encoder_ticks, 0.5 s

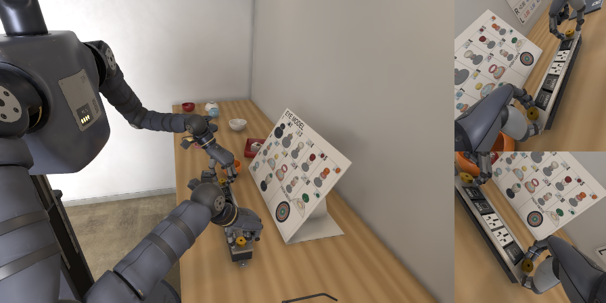R joints 24 35 -48 110 27 -65 23, 481 -108 62, 0 -2 -100, 86 51 -1, 35, tips 15 21 124, 24 71 125, 6 71 125, -10 40 63, -21 38 56. L joints 6 39 -29 119 30 -65 13, 441 175 62, -1 0 -100, -89 47 0, 34, tips 15 -23 124, 24 -71 125, 6 -72 126, -9 -40 61, -22 -40 55. Torso joints 775. Base. Camera 415 -594 610, 5 87 -49, 100 -6 -1
2324,2450,1498,3305,2358,1311,2309,35,15,21,124,24,71,125,6,71,125,-10,40,63,-21,38,56,2111,2492,1722,3400,2386,1313,2199,34,15,-23,124,24,-71,125,6,-72,126,-9,-40,61,-22,-40,55,775,0,0,2048

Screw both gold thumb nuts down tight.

2517,2484,1382,3101,2962,1341,1492,29,15,27,124,23,66,125,6,67,125,-10,40,66,-21,39,60,2061,2203,1742,3403,1845,994,2653,28,15,-26,124,24,-67,125,7,-65,126,-9,-40,65,-21,-39,60,775,0,0,2048
